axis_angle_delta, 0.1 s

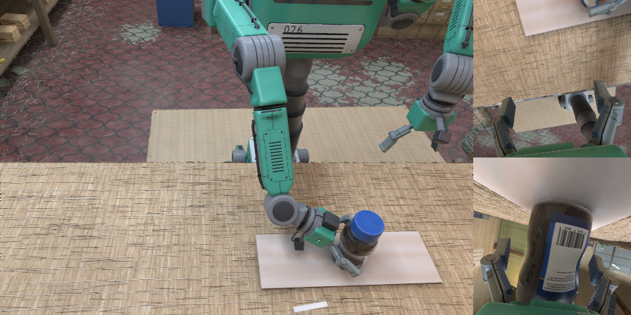R 703 20 160, 34 88 -34, -93 37 0, 116. L 515 165 297, 0 0 -100, 0 -100 0, 116. Base. Camera 1045 -342 856, -67 10 -73, 8 99 6

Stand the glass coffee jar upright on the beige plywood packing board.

right position: -0.3 -0.7 0.4
left position: 0.0 0.0 0.0
base: 0.0 0.0 0.0
